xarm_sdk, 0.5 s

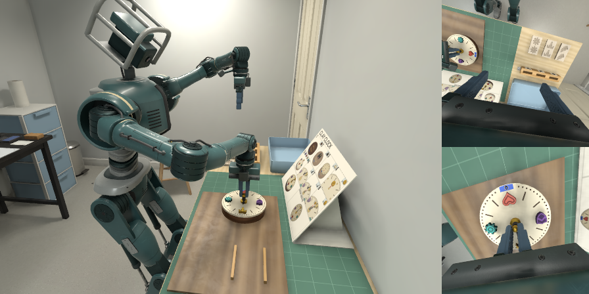R 461 -82 884, 0 0 -100, 100 -3 0, 11. L 419 225 1158, 0 0 -100, 0 100 0, 110. Base. Camera 490 -903 1420, -13 91 -39, 99 14 -1
right.set_servo_cartesian([461.4, -81.6, 883.8, 179.9, 0.0, 88.2])
right.set_gripper_position(88)
left.set_servo_cartesian([419.3, 225.3, 1158.1, -179.8, -0.3, -180.0])
left.set_gripper_position(850)
base.move(0.0, 0.0, 0.0)

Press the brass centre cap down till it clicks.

right.set_servo_cartesian([461.4, -81.6, 887.8, 179.9, 0.0, 88.2])
right.set_gripper_position(203)
left.set_servo_cartesian([419.6, 225.3, 1158.3, -179.8, -0.3, -180.0])
base.move(-0.1, -0.1, 0.0)
